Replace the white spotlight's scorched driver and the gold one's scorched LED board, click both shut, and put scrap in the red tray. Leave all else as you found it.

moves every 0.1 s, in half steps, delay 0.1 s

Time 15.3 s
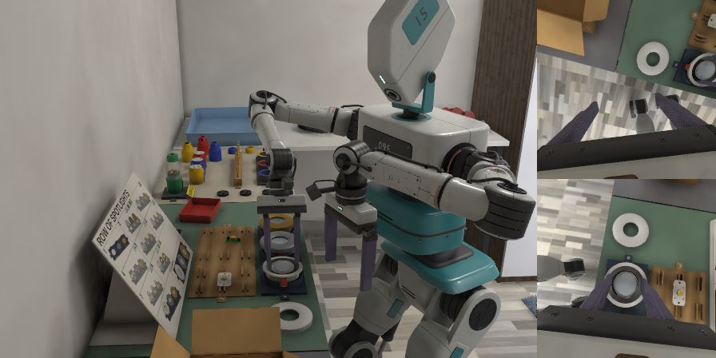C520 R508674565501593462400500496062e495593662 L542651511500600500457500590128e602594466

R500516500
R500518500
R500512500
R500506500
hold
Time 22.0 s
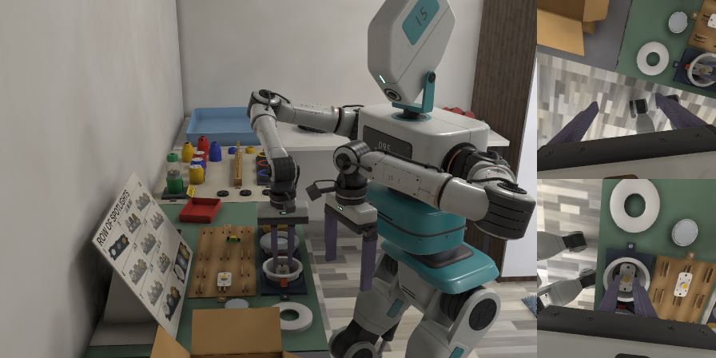C520 R508678567500600500400500497027e496587637 L542651511500600500457500590128e602594466

R500520500
hold
hold
hold
R500500500500498500486
hold
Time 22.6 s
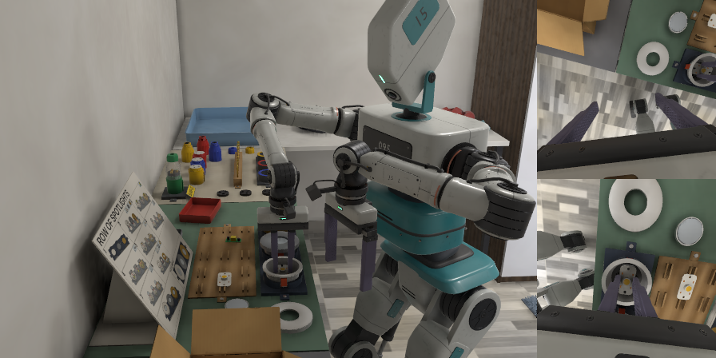C520 R508681567500600500400500497027e496589637 L542651511500600500457500590128e602594466

hold
hold
hold
hold
R500492500
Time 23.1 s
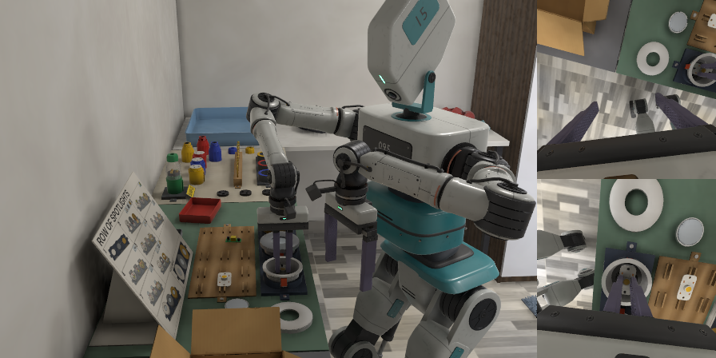C520 R508681567500600500400500496016e496589637 L542651511500600500457500590128e602594466

R500476500
R494454501
R489438504
R470438514
R443458528
